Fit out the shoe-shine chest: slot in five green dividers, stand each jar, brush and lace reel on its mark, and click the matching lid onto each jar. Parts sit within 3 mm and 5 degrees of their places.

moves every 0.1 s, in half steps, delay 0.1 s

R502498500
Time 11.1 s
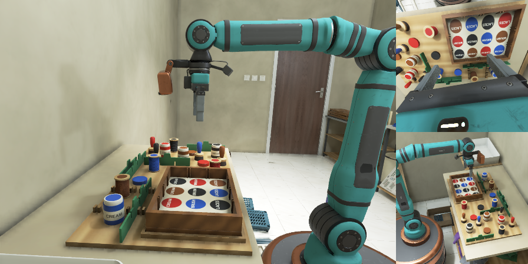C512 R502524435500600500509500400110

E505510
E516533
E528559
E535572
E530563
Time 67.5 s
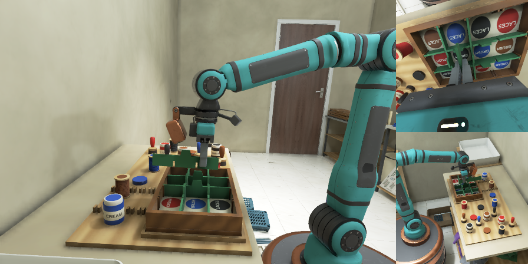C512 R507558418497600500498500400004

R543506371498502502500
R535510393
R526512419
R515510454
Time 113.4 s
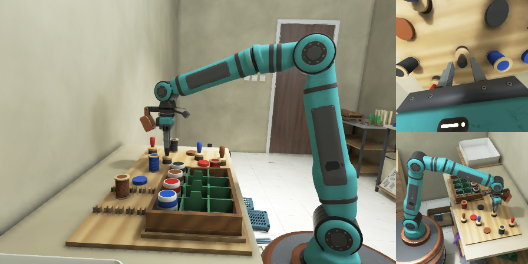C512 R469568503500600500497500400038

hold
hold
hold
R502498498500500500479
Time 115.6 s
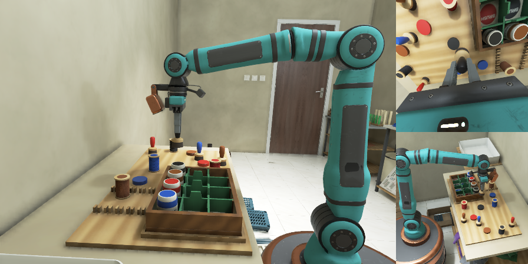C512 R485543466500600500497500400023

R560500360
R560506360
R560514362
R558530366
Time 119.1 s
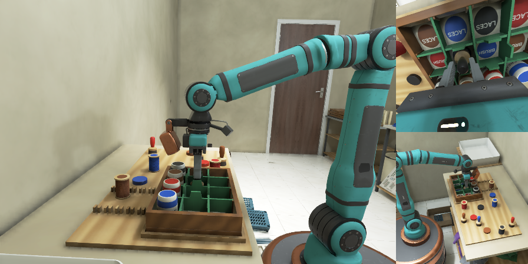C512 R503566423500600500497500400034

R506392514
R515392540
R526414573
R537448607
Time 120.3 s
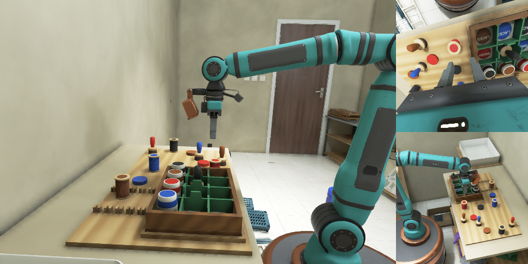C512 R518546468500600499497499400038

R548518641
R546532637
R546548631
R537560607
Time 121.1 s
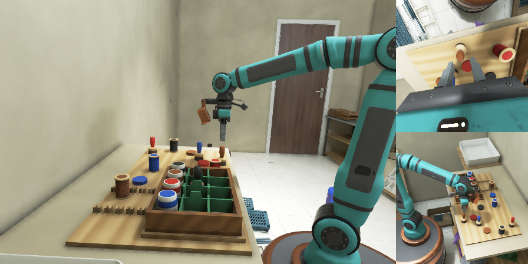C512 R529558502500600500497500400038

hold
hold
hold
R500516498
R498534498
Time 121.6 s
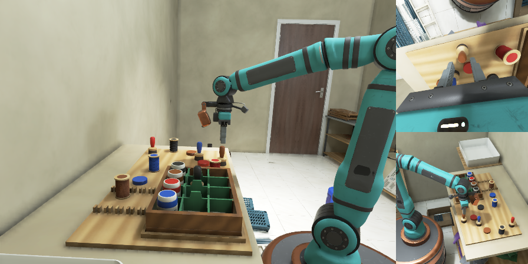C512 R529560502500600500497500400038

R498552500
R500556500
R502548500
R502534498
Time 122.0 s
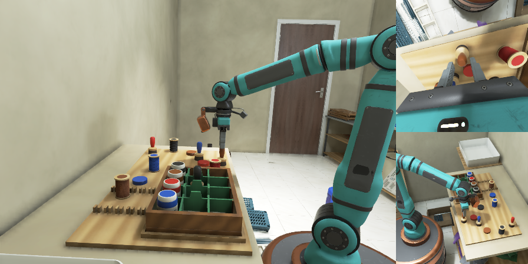C512 R529568502500600500497500400038

hold
R502506498
hold
R502498500500500500479
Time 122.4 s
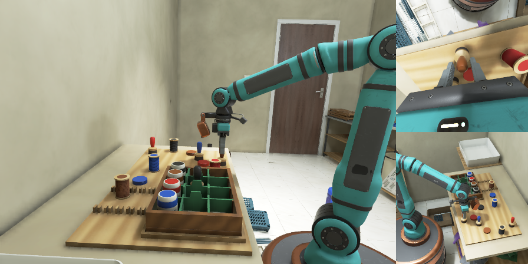C512 R529571502500600500497500400038

hold
hold
hold
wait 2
R502472498
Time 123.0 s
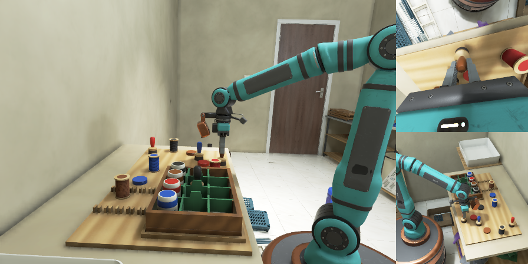C512 R529571502500600500497500400023

R502442494
R497408480
R493388460
R486386432
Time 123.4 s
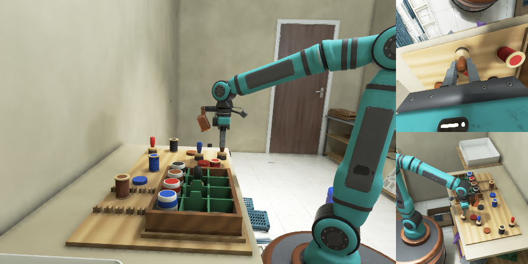C512 R528560500500600500497500400023

R481394409
R476414387
R472432375
R470450365
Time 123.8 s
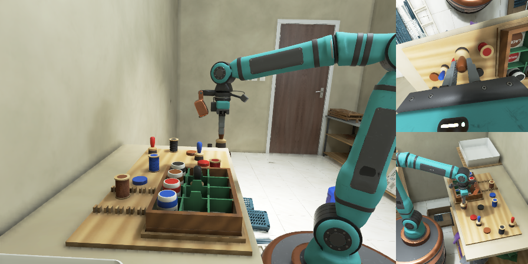C512 R524545484500600501497501400023

R470462361
R470474357
R467480355
R468488355
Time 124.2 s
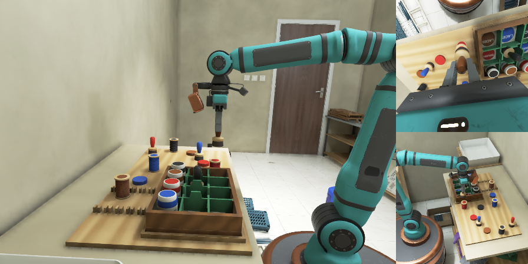C512 R520540464501600501497501400023

R468494355
R468498355
R467500353
R467502353
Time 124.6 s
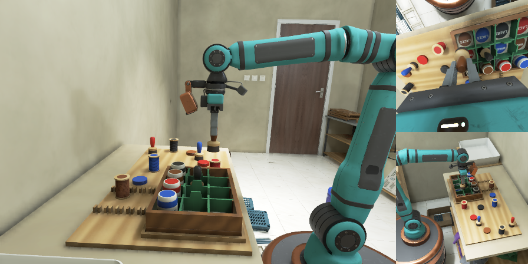C512 R514539438501600501497501400023

R467504353
R468510355
R468514355
R468518355
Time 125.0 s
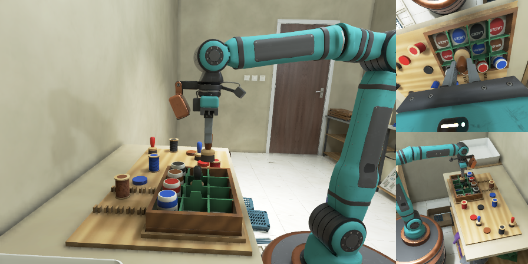C512 R508540415500600501497501400023

R470526357
R470542363
R472556375
R479564407
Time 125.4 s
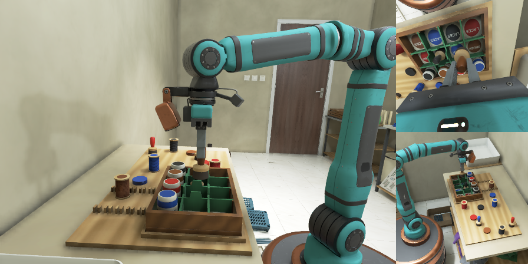C512 R503545393500600501497501400023

R488560442
R495542474
hold
hold
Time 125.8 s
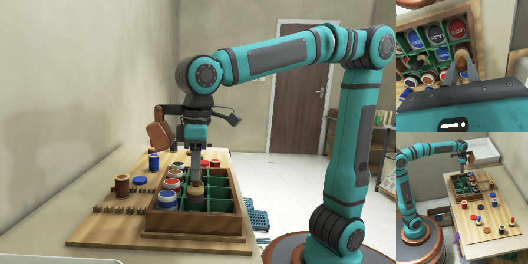C512 R502553386500600500497500400023

hold
R502500502
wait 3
R502498502
hold
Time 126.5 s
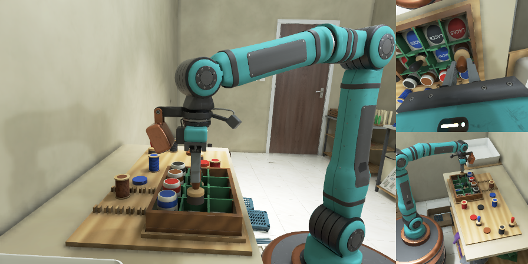C512 R502554386500600500497500400023

hold
R500508504
R500520504
R500540504
R500552502
R502552500
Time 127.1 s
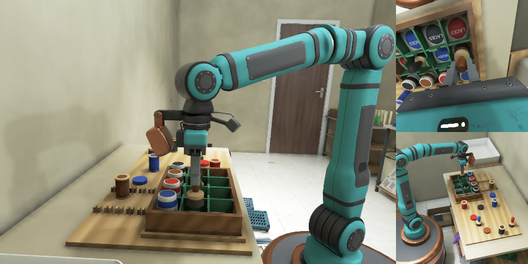C512 R501558386500600500497500400023

R502544500
R502530500
R502516502
R502508502
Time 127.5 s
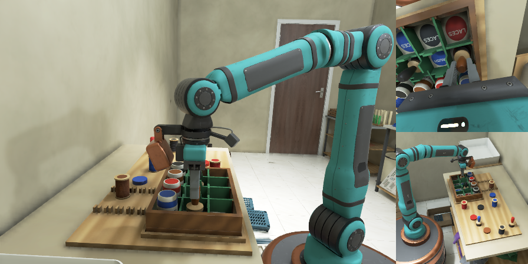C512 R501565386500600500497500400023

hold
hold
R502500502500500500511
hold
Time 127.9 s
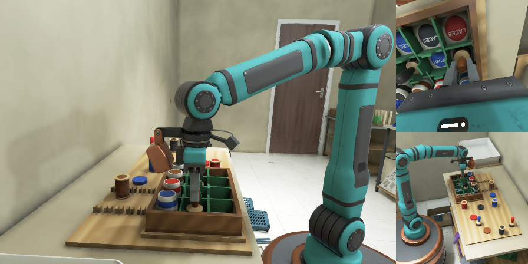C512 R501566386500600500497500400024

hold
hold
R502492500
R502470500
R502444502
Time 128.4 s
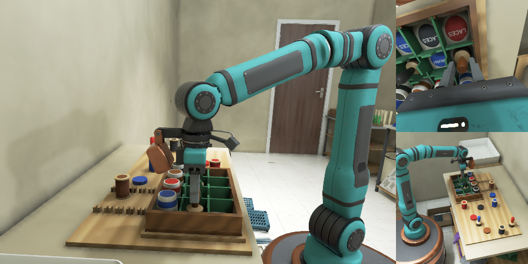C512 R501566386500600500497500400034

R502410514
R501392530
R502402566
R503428600500500500504
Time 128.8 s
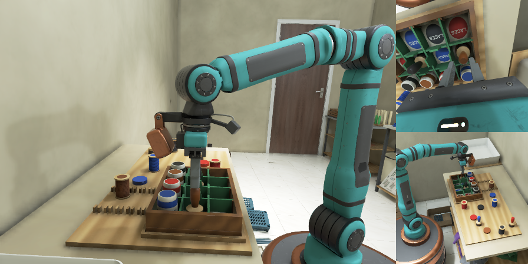C512 R501555388500600500497500400034

R504460628
R506482642
R505494646
R507498648
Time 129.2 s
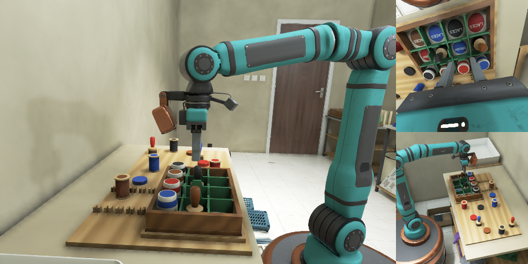C512 R502546405500600500497500400038

R507500646
R507500646
R505498646
R505500648
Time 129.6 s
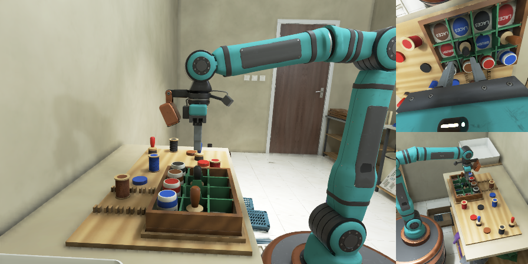C512 R503545431500600499497499400038

R505500648
R507500648
R507500648
R505502648
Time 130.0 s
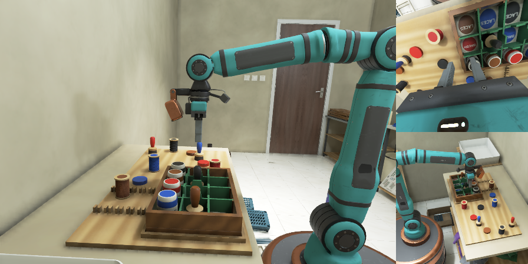C512 R503545452500600499497499400038

R505504648
R505504648
R505508646
R505512646
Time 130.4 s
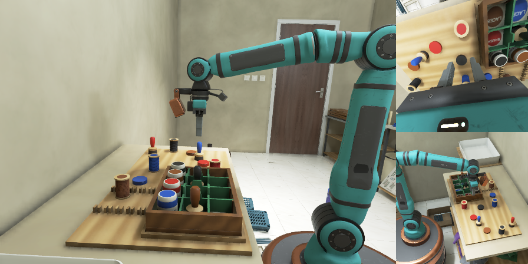C512 R504546475500600499497499400038

R505518646
R505524644
R506538640
R506552628
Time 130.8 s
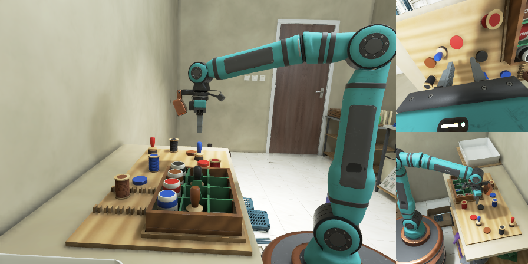C512 R504549501500600499497499400038

R505560598
R502556562
R501540528
R502520510
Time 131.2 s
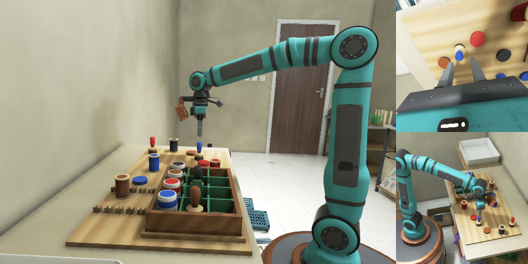C512 R505557516500600499497499400038

hold
hold
hold
hold
hold
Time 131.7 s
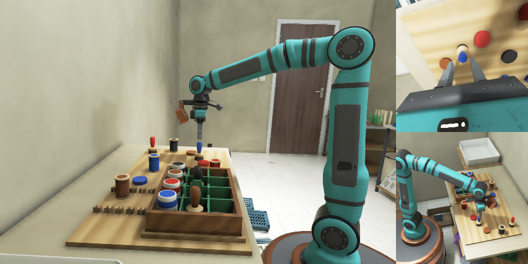C512 R505560518500600500497500400038

R500496496
hold
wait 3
R502516498
R502534498
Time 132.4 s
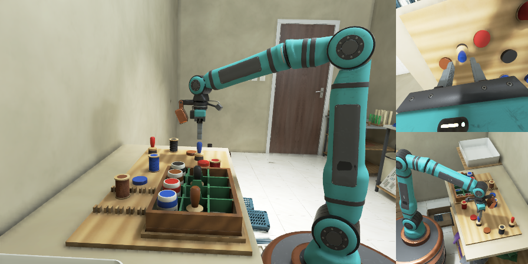C512 R504560517500600500497500400038

R502552498
R502556498
R502546498
R502532498
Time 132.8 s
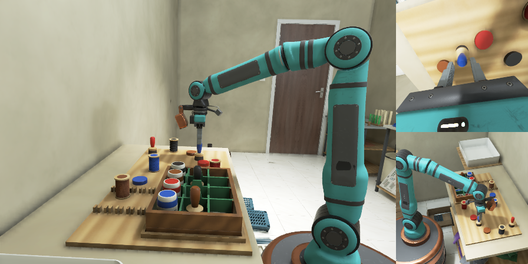C512 R504567517500600500497500400038

R502516498
hold
hold
R502498498500500502479
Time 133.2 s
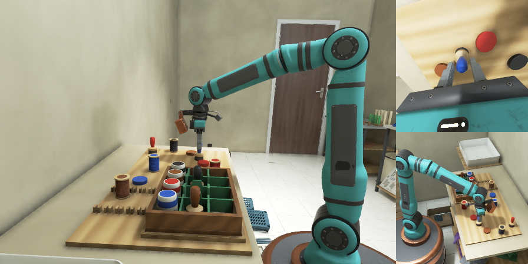C512 R504571517500600500497500400038

hold
hold
R502496498500500500500
hold
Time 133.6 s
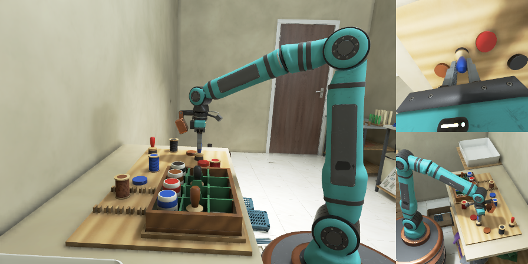C512 R504571517500600500497500400023

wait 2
R502472498
R502442494
R501406482
R501386464
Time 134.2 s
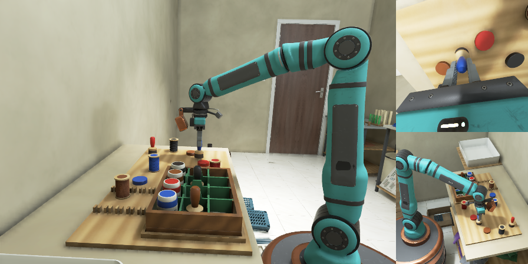C512 R504564516500600500497500400023

R500382436
R501390412
R501408388
R500424376
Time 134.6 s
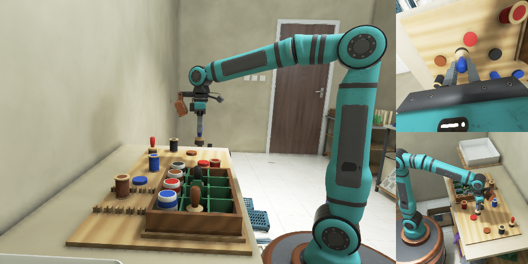C512 R504547504500600500497500400023

R500444364
R500458358
R500470354
R500478352
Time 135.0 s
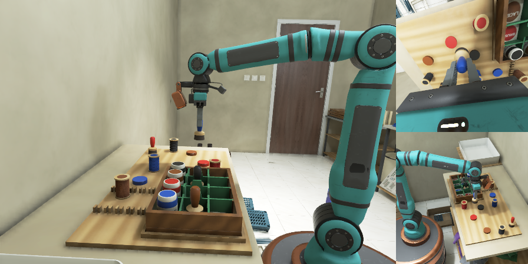C512 R504539485500600501497501400023

R499486352
R500492352
R500496352
R499498350
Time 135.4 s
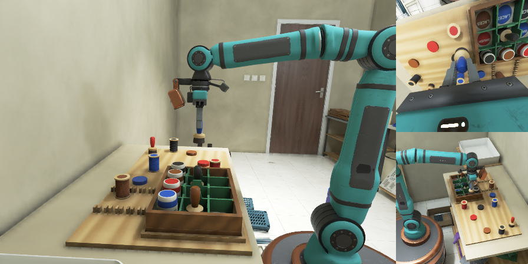C512 R503537462500600501497501400023

R497500350
R497500350
R499500350
R500500352
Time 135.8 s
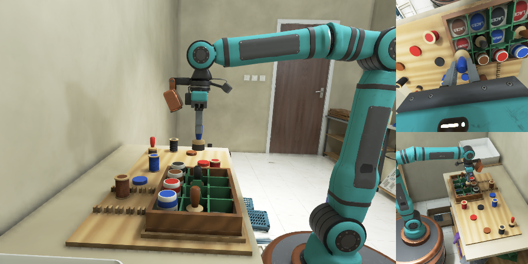C512 R503537435500600501497501400023

R499506352
R498518356
R498550374
R499580400
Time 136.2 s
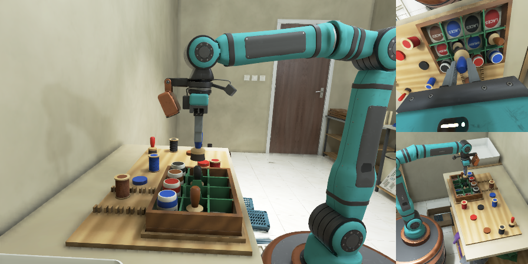C512 R502539412500600501497501400023

R500588436
R501578466
R502550488
hold
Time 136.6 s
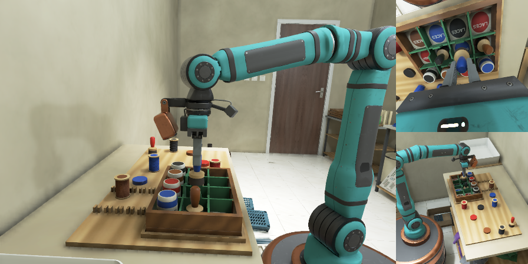C512 R502551404500600500497500400023

hold
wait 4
R500498502
hold
hold
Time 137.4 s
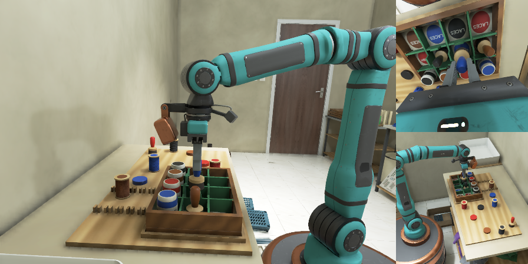C512 R502553404500600500497500400023

R502508502
R502520500
R502540500
R500552500
R502554500
